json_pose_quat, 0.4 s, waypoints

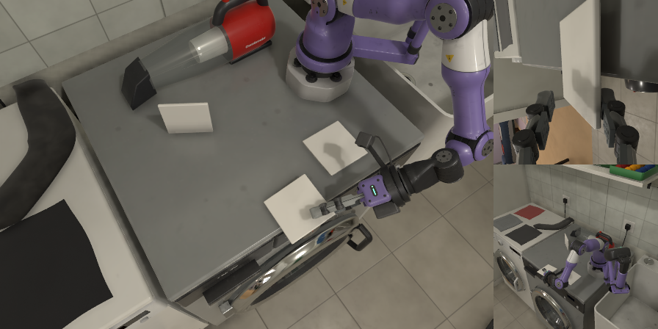R 339 45 32, 34 -78 -52, -39 39 -84, 38. Camera 573 -28 615, -45 -12 -88, -22 98 -2
{"arm": {"position": [0.339, 0.045, 0.032], "rotation": [0.048, -0.263, 0.831, -0.487], "gripper": 0.038}}

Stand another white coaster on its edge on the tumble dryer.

{"arm": {"position": [0.342, 0.042, 0.046], "rotation": [0.048, -0.262, 0.831, -0.488]}}
